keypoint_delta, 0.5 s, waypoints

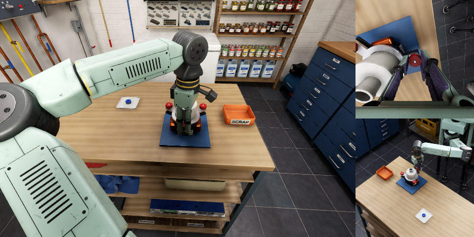R 27 367 404, 0 100 0, -35 0 -94, 26. Base. Camera 474, 0 65 76, 100 0 0

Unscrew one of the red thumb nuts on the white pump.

R501499500456500482543500518 B500500500
